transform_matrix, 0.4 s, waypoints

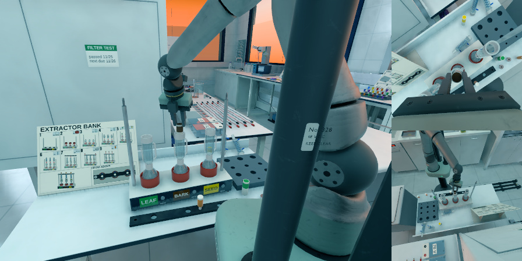R 428 332 324, 32 -9 -94, -26 -97 0, 26. Base. Camera -281 272 569, 93 0 -36, 0 -100 1
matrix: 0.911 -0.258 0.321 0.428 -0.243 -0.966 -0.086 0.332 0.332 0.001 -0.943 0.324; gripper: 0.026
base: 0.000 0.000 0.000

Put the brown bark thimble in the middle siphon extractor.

matrix: 0.911 -0.257 0.322 0.429 -0.243 -0.966 -0.085 0.332 0.333 -0.001 -0.943 0.300; gripper: 0.016
